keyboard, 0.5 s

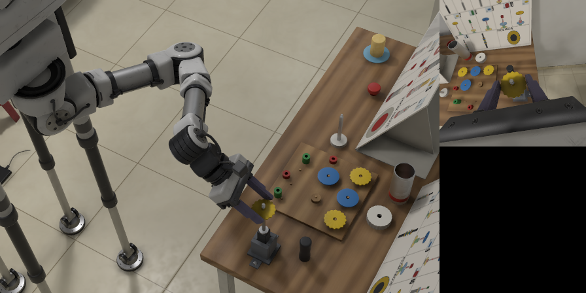R 21 1339 863, 67 70 -26, -37 0 -93, 53. Camera 1528, -4 79 61, 100 5 0

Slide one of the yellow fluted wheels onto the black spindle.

> d1 f68 w1 x9
